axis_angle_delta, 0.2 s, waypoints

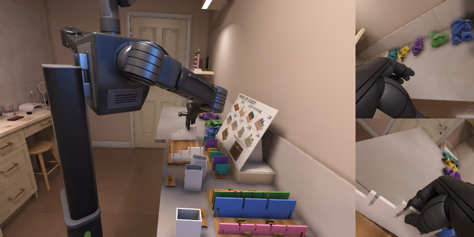R 545 123 106, 5 6 -100, 58 81 8, 0, tips 13 33 104, 21 44 106, 6 45 105, -9 36 47, -18 35 43. L 388 417 417, 0 0 -100, -100 0 0, 81, tips 13 10 103, 18 -89 104, 3 -89 105, -11 -90 102, -24 -88 86. Base. Camera -157 -643 497, 60 75 -30, 79 -61 4

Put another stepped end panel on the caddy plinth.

right position: 0.0 -0.2 0.0; thumb: 0.6 3.0 -1.7; index: -0.5 -1.6 -0.9; middle: -0.3 -1.5 -1.0; ring: 0.0 0.0 0.0; little: 0.0 0.0 0.0
left position: 0.0 0.0 0.0
base: 0.0 0.0 0.0
